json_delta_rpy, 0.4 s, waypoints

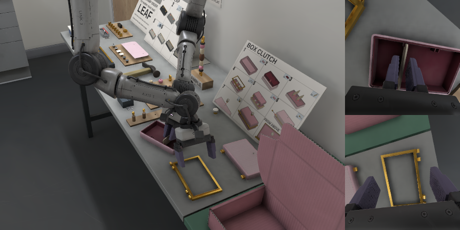R 459 -81 112, 45 -4 -89, -10 -99 0, 94. L 241 -59 38, 13 -32 -94, -92 -39 1, 16. Base. Camera 1148 -534 871, -72 38 -59, 47 89 1

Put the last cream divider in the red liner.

{"right": {"position": {"x": -0.3, "y": -1.6, "z": 0.4}, "rotation": {"roll": 0.0, "pitch": 0.0, "yaw": 0.3}}, "left": {"position": {"x": -0.3, "y": 0.4, "z": 21.8}, "rotation": {"roll": -0.1, "pitch": 0.0, "yaw": 0.0}}}
